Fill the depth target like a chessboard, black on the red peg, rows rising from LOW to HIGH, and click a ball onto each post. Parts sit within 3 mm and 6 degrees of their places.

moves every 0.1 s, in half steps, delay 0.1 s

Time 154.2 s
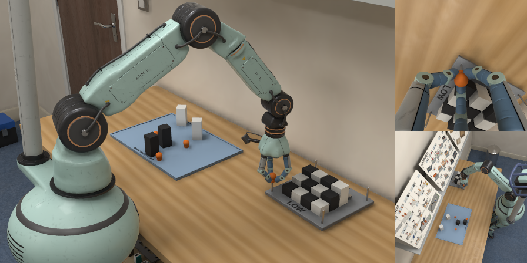C526 R552710591500600500581500558011t500487645i512506644m488507644e496585569

hold
R501496502t500515492i481489488m519489488
Rt500501500i499500500m501500500
R500496500t500498500i502501500m499501500
Rt500497499i503502499m497502499
Rt500493500i506504500m494504500
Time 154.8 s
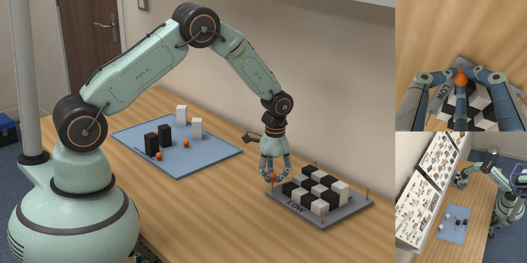C526 R553710591500600500581500558018t500483645i515508645m485508645e496585569

Rt500491501i508505501m492505501
R500500500t500492501m494504502
Rt500496501i503502501m497502501
R500490500t500490500i509506500m491505500
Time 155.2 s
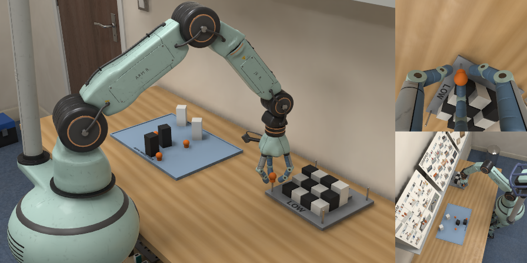C526 R553710591500600500581500558035t500474646i522512646m478513646e496585569

R500472500i508505500m492505500
R494448510500498500500i507504500
R484428526502494499500
R470426548502490499500
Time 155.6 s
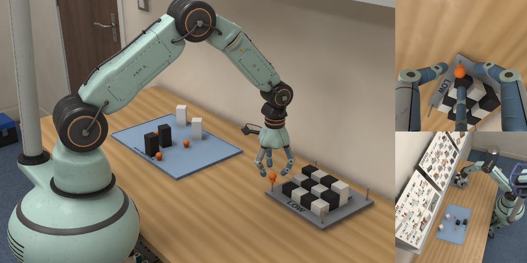C526 R551699594500600501580499560053t500466646i530517646m470517646e491578568

R459444570503486501500
R452464584504482500500
R449478590504482500500
R447490591504484500500
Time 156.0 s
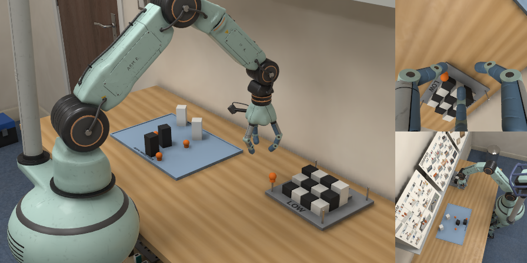C526 R541690611501600503572497569053t500465646i530517646m470518646e483572574

R446498594504484500500
R446500594506482499500
R448502593506482499500
R447502591504484498500
